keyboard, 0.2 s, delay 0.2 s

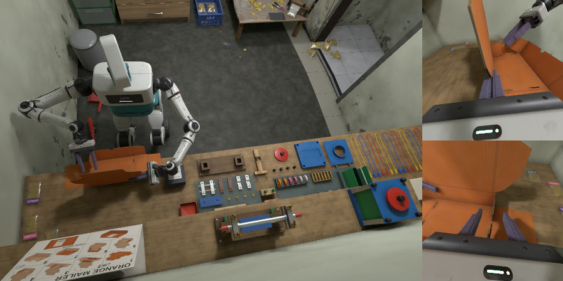R -557 1487 401, 20 63 -75, -98 5 -22, 61. L -319 1501 354, -93 34 -16, -18 -2 98, 3. Base. Camera 2326, 10 92 38, 99 -10 0

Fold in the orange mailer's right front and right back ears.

R> d1 f5 L> x3
